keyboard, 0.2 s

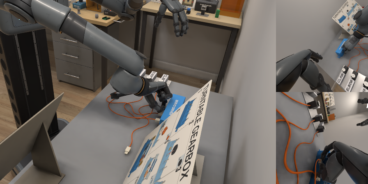R 143 532 720, 63 76 -19, 45 -15 88, 1, tips 17 33 107, 25 56 108, 6 45 63, -14 43 56. L 146 318 962, 0 100 0, -71 0 71, 96, tips 17 13 122, 29 -106 123, 6 -107 125, -18 -107 121. Base. Camera 564, 4 55 84, 100 -8 0

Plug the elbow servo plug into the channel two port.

R> d1 r1 s1 i1 x1
